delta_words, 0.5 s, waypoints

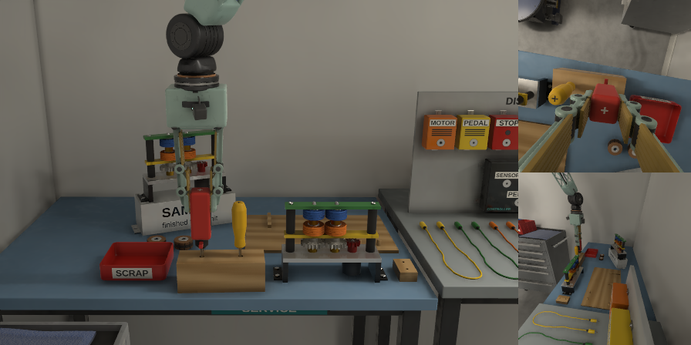R -125 387 1094, 0 100 0, -100 0 -3, 41. Camera 563, 0 29 96, 100 0 0

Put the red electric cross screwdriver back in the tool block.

R right 0 tipaway 0 open 29
